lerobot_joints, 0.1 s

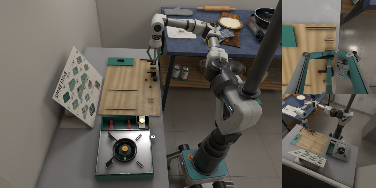R joints 98 112 -82 101 -89 96 27, 307 -609 66, 0 0 -100, -79 62 0, 0, tips 0 -5 199, 5 2 199, -8 5 200. Torso joints 227. Base. Camera 592 474 963, -12 -65 -75, -99 14 4
{"j1.pos": 98.4, "j2.pos": 112.3, "j3.pos": -82.3, "j4.pos": 101.4, "j5.pos": -88.6, "j6.pos": 96.3, "j7.pos": 27.3, "grip.pos": 0, "thumb_x.pos": 0.0, "thumb_y.pos": -5.0, "thumb_z.pos": 198.5, "index_x.pos": 4.5, "index_y.pos": 1.8, "index_z.pos": 198.7, "middle_x.pos": -7.7, "middle_y.pos": 4.8, "middle_z.pos": 199.7, "t1.pos": 226.8, "forward.pos": 0.0, "left.pos": 0.0, "turn_left.pos": 0.0}

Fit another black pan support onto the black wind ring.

{"j1.pos": 99.1, "j2.pos": 111.5, "j3.pos": -81.2, "j4.pos": 102.5, "j5.pos": -88.3, "j6.pos": 98.2, "j7.pos": 28.6, "grip.pos": 5, "thumb_x.pos": 0.0, "thumb_y.pos": 6.4, "thumb_z.pos": 193.8, "index_x.pos": -11.5, "index_y.pos": -6.9, "index_z.pos": 191.7, "middle_x.pos": 11.1, "middle_y.pos": -7.0, "middle_z.pos": 191.2, "t1.pos": 227.0, "forward.pos": 0.0, "left.pos": -0.1, "turn_left.pos": 0.0}
